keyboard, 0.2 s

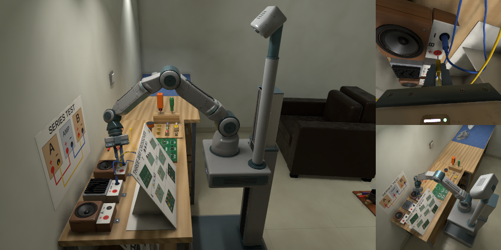R -324 680 1057, 22 82 -53, 92 1 39, 11. Base. Camera 779, 0 42 91, 100 -1 0

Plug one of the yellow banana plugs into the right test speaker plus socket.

> x11
